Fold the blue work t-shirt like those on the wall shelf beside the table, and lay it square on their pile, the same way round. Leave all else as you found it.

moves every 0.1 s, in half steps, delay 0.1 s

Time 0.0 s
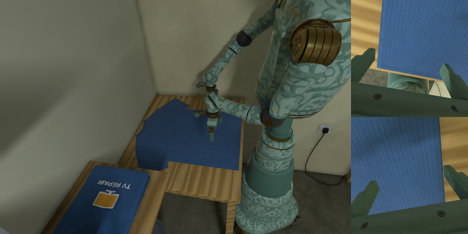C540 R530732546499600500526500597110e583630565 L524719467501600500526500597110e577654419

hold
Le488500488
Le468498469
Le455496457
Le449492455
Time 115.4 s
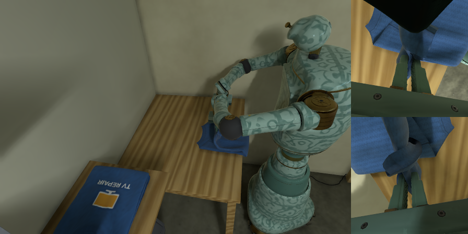C540 R544726524502598522403496526009e588677569 L533727480499599511597503474008e533650405

R490538504 L488538502
R486546504 L484544504
R484548504 L484546504
R484546504 L484544504
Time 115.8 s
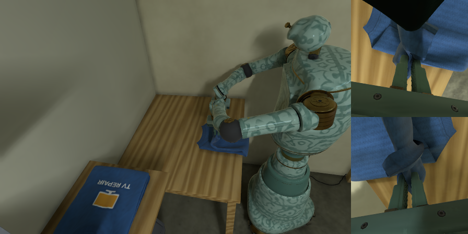C540 R542734525503598522404497526009e590683566 L531735480500599510597503474008e534655406

R484540504 L484540506
R486536506 L484536504
R486534504 L484534504
R484532504 L484530504
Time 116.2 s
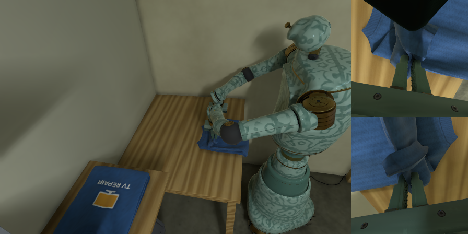C540 R538743526503598521403497526009e592689562 L527744481500599510597503474008e535661409

R484530504 L484530506
R484528504 L482528506
R484526504 L484528504
R486524504 L486522502
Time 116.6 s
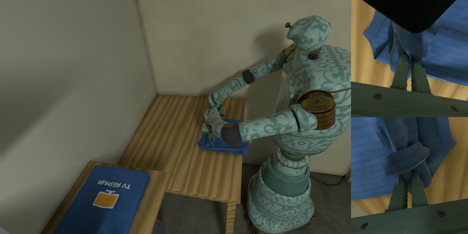C540 R534750527503598522404497526008e591692557 L523751483500599510597503474008e537667412

R492514502 L492514502
hold
hold
hold
hold
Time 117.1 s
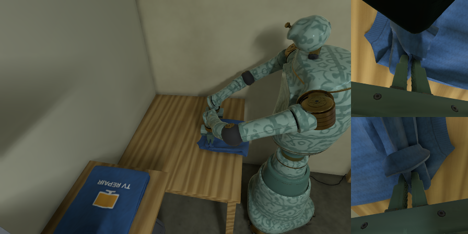C540 R533752527502598521404497526008e591692556 L522753483500599511597503474008e537668413

R502480500 L502478498
R502458500 L502458498
R504446498 L504448498
R506446498498500500500 L508448498
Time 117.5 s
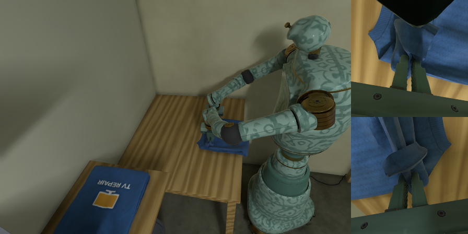C540 R533745527502598521403496526009e590690559 L522746483499599511597503474008e536664411

R508446498e496482516 L510446498
R512446498e494480516 L512444496500500500500
R514444496e492474518 L514442494
R516442496 L516444494
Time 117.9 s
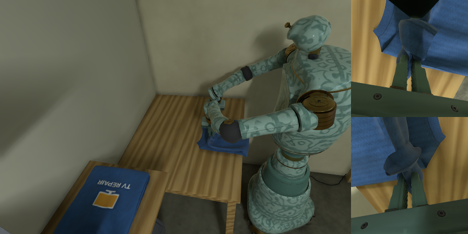C540 R535735526502598521403496526009e590686562 L524736482499599511597504474008e534659409

R516442496500500500500 L518444494500500500500
R518444494 L520444496
R524444492500500502500 L526444494500500502500
R530444492 L530446492500500504500e498454488
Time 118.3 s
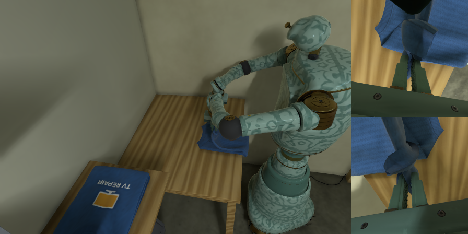C540 R539723525501598521403496526009e588679567 L528724481499599511597504474008e533651406

R534446491502500502500 L536448491e498454488
R538446489502500504500 L540448489500500502500
R542450489 L542450489502500502500
R542448489500500502500 L542448489502500504500
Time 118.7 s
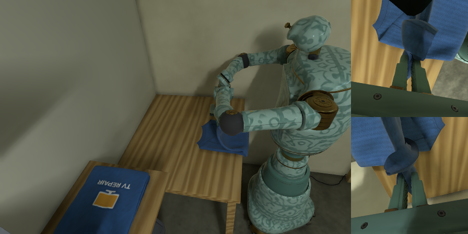C540 R546712523498598522404492525009e586669572 L535713479496599512596507474008e533642403

R542450489500500502500 L544452489
R542450489500502502500e496454510 L542452489500500502500
R542454489502502502500 L540454489500500502500
R540456489502500502500 L540456489500500504500
